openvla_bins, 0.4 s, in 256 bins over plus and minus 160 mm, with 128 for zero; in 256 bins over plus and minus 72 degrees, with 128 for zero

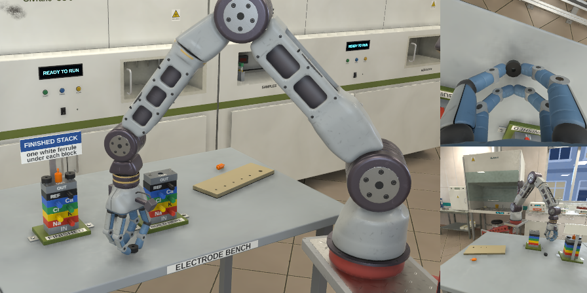R -215 225 1390, -3 95 32, -62 23 -75, 17, tips 19 -17 146, 18 17 146, -18 6 142, -18 -6 142. Base. Camera 699, 3 -95 -32

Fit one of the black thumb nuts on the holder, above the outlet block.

136 67 152 130 67 108 5 128 128 128 128 128 128 128 128 128 128 128 128 128 128 128
